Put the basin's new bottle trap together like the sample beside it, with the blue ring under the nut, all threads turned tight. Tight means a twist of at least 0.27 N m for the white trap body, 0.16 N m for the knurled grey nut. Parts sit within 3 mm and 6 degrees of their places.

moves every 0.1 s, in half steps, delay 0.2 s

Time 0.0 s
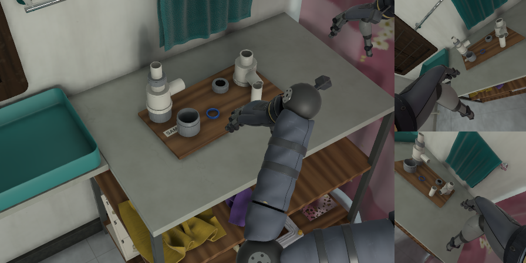C548 R606719527500600500432500574096t515488623i521606624m504606625r487607622l472604602e694707525 L536723448500600500568500426096t515512623i521394624m504394625r487393622l472396602e529717365

hold
B503500504
B511500514
B521501529
L492504503 B531501543
R490504502 B540502553
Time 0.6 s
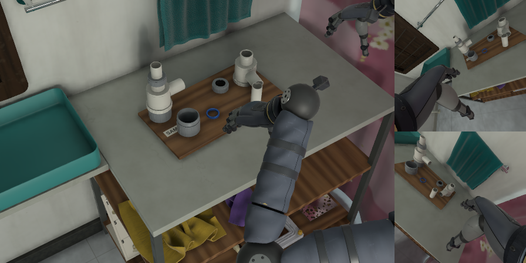C548 R601719528500600500430500572096t515488623i521606624m504606625r487607622l472604602e691707526 L533722446500600500570500428096t515512623i521394624m504394625r487393622l472396602e528717364

R491502499 L495504498 B547503561
B551503568
B554503570
B554504572
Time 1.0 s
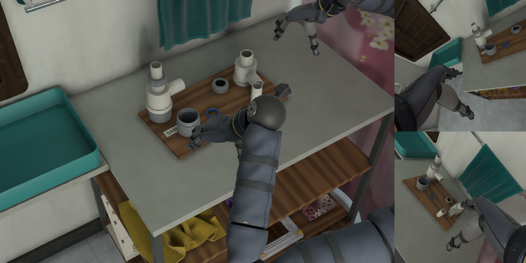C548 R564719528500600500419500559096t515488623i521606624m504606625r487607622l472604602e656707541 L511723435500600500581500441096t515512623i521394624m504394625r487393622l472396602e522717354

B552504571
B548503564
L501498497 B543502554
B535502545
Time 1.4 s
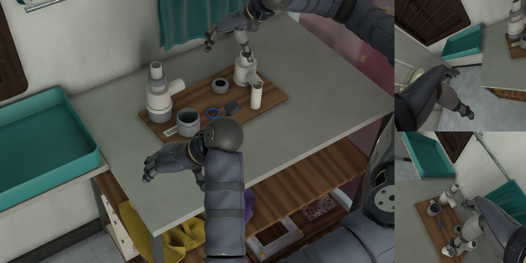C548 R523720520500600500409500542096t515488623i521606624m504606625r487607622l472604602e606707551 L490723419500600500591500458096t515512623i521394624m504394625r487393622l472396602e516717340

B525501534
B515501519
R509496501 L507496502
hold
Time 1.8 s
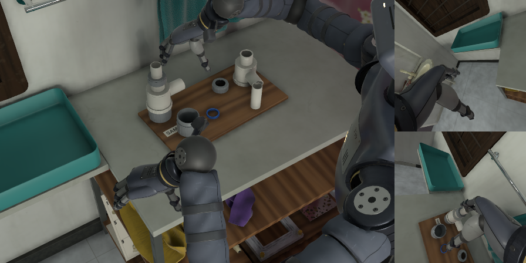C548 R493720509501600500404501528096t515488623i521606624m504606625r487607622l472604602e572707552 L475724404500600500596500472096t515512623i521394624m504394625r487393622l472396602e513717330

R506498504
hold
hold
hold
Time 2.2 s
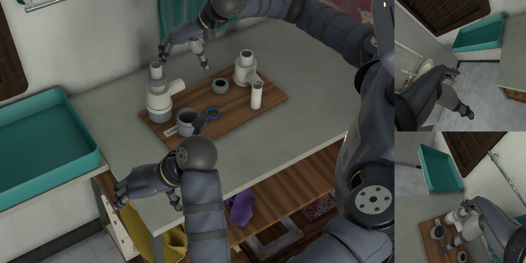C548 R494719509500600500404500527096t515488623i521606624m504606625r487607622l472604602e570707553 L476723405500600500596500473096t515512623i521394624m504394625r487393622l472396602e513717330

hold
L503498501
hold
hold
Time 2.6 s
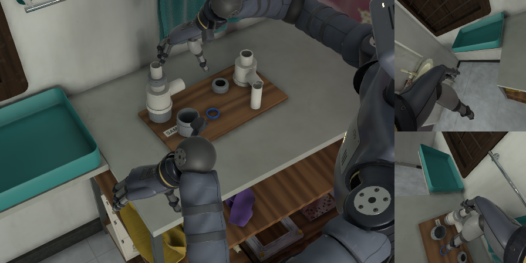C548 R493719509500600500404500527096t515488623i521606624m504606625r487607622l472604602e570707553 L475723404500600500596500473096t515512623i521394624m504394625r487393622l472396602e513717330

hold
Lr500504501
Li501500500m501500500r500524499l501512505
Li502500500m502500500r501558481l505543504
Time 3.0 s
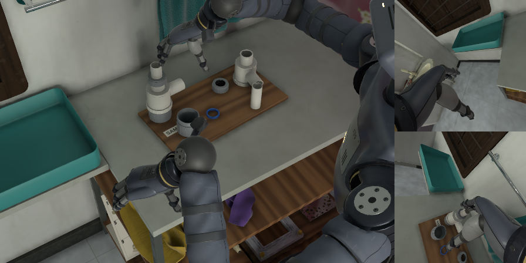C548 R493719509500600500404500527096t515488623i521606624m504606625r487607622l472604602e570707553 L475723404500600500596500473096t515512623i521394624m504394625r487393622l472396602e513717330

Li502500500r502559455l507562480
Lr503537451l505549456
Ll503521458
hold
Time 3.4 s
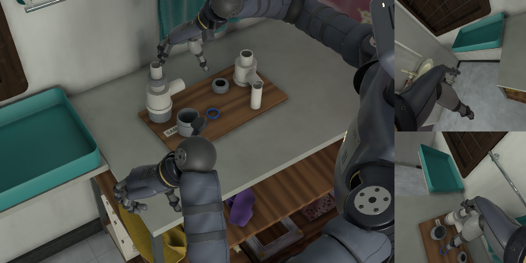C548 R493719509500600500404500527096t515488623i521606624m504606625r487607622l472604602e570707553 L475723404500600500596500473096t515512623i523395624m506394625r489457590l477452596e513717330

Ll500499492
Lr500499495l500499496
Rr500497501
Ri501500500m501500500r500476499l501488505
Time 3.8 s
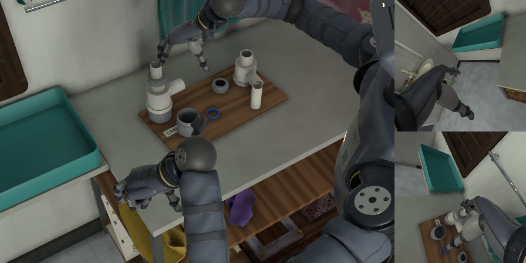C548 R493719509500600500404500527096t515488623i521606624m504606625r487607622l472604602e570707553 L475723404500600500596500473096t515512623i523394624m506394625r490460570l479461561e513717330

Ri502500500m502500500r501442481l505457504 Lr500500499
Ri502500500r502440455l507438480
Rr503463450l505451456
Rl503479458
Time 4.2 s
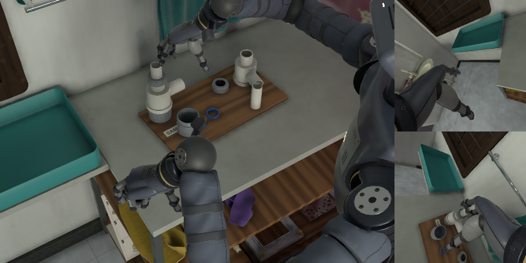C548 R493719509500600500404500527096t515488623i522605624m505606625r488562613l475574609e570707553 L475723404500600500596500473096t515512623i523394624m506394625r490459566l479461560e513717330

hold
Rl500501492
R503500503t500505501i500491501m500494500r500501496l500501496 L501502504t500495501i500508501m500505500
R508504510t500512501i500485501m500488500 L502508512504500499500
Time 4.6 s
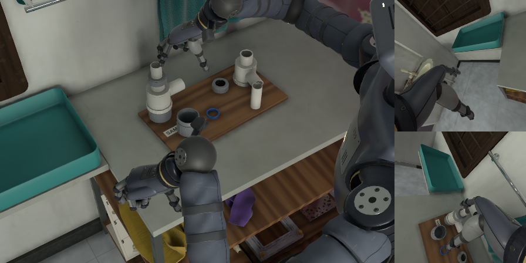C548 R493719509500600500404500527096t515488623i523606624m506606625r490540570l479539563e570707553 L475723404500600500596500473096t515512623i523394624m506394625r490460566l479461560e513717330

R516512522500502500500t500512501i501486500m500488500 L503518526509502497500t500495501m500505500
R529520538500504500500t500513500i501489500m500488500 L506530547515504495500t500495500m500505500
R541526553500504500500t500512500i500489500m500488500 L509542565521504493500t500492502i500503501l500500499
R550532567500506500500t500512500i500494500m500488500 L511550577526506490500t500499500i501500500m500501500l500501500
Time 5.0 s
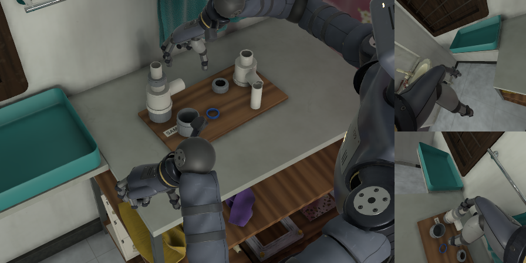C548 R496721512500600500404500528077t515500624i524590625m506594625r490541566l479539560e573707554 L476726409502600505596500472091t515507624i523403625m506399625r490460566l479461560e513718331

R556536573500506500500t500505500i500495500m500495500 L512556585528506490500t500501500m500501500
R559536574500506500500t500504500m501495500 L512558587530506489500t500502499
R559536574500508500500t500505500i500497500 L512560585530506489500
R559538574500508500500t500499500i500499500m500499500 L510560586530504489500
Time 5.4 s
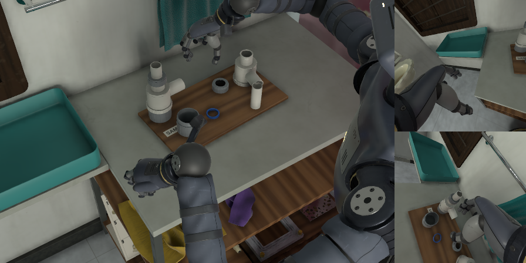C548 R507728527500600500405500532056t515511624i524581625m506583625r490541566l479539560e591708561 L479737427510597524594498467086t515504625i524403625m506402625r490460566l478461560e513728337

R557538575500506500500t500506500i500496500m500496500 L510560588530506489500
R558538577500506500500t499500500i500501500m500499500 L510560588528506490500
R558538577499506498500t500501500i500501500 L510560586528504490500
R557536575500506500500t500498500 L512560585530504489500
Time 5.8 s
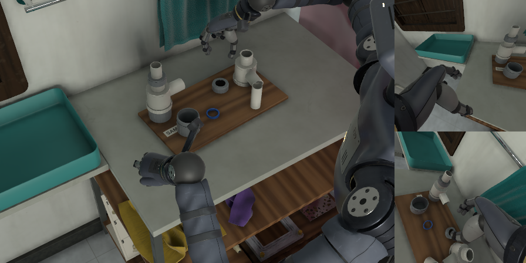C548 R520737544500600500407500537048t515515624i524578625m506579625r490541566l479539560e615702564 L482750447520588544593497462086t515504624i524403625m506403625r490460566l478461560e517741346

R556536573500508500500m500501500 L510560588530506489500e528546543
R556538573500508500500 L510562588530506489500e526540548
R552540568500506500500 L510560586528506490500
R541538555500506500500 L509554578526504490500
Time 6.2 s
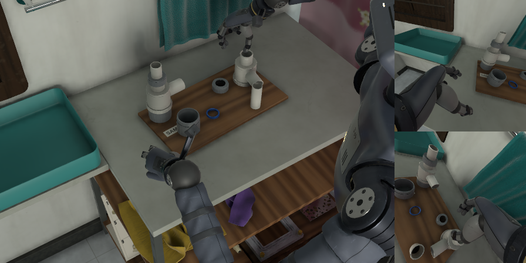C548 R531744558500600500409500542050t515514624i524580625m507579625r490541566l479539560e633691561 L484761465529576558591498458086t515504624i524403625m506403625r490460566l478461560e522752356

R531534538 L507544566523502492500
R518526521500504500500 L505532543516502496500
R507516508 L503520525510502498500
R501506504 L502508510
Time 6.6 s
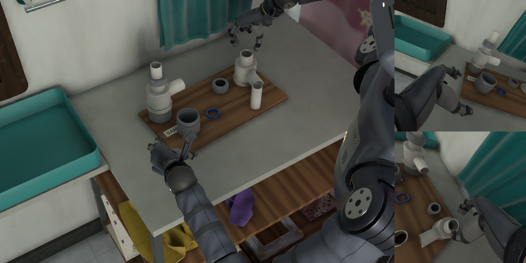C548 R541753571500600500411500545051t515514624i524580625m507580625r490541566l479539560e641684558 L487773484537560571589499454086t515504624i524403625m506403625r490460566l478461560e528759367

R500502500
hold
hold
hold
R500504500
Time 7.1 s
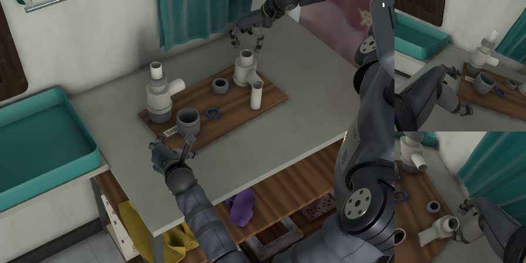C548 R542755572500600500411500546051t515514624i524580625m507580625r490541566l479539560e641684557 L487775486538557573589500454086t515504624i524403625m506403625r490460566l478461560e529760369

R500512500 L500500500
R500522500
R501530497t500504500i500496500m500496500
R501534497t500505500i500495500m500495500
R501534497t500505500i500495500m500495500
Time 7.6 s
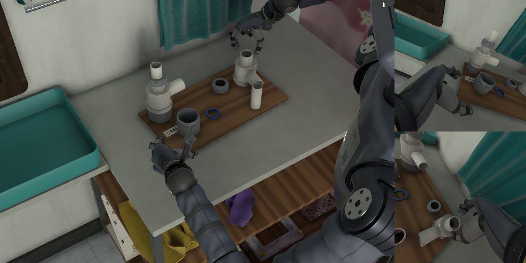C548 R542757572500600500411500546051t515514624i524580625m507580625r490541566l479539560e640684558 L487775486538557573589500454086t515504624i524403625m506403625r490460566l478461560e529760369

R500526500t500504500i500495500m500495500
R500516500t500504500i500495500m500495500
Rt500504500i500495500m500495500
Rt500499500i500495500m500499500
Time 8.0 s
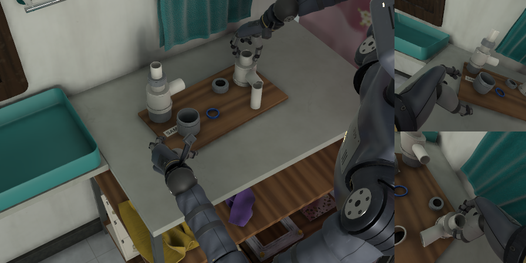C548 R542764571500600500411500546040t515519624i524574625m507574625r490541566l479539560e639686559 L487775486538557573589500454086t515504624i524403625m506403625r490460566l478461560e529760369

Rt500508499m500496499
Rt502524494i499490497m499489496r500500497l500500498
Rt504538486i498484495m499483493
Rt503530490i498487496m499486495r500500497l501500497
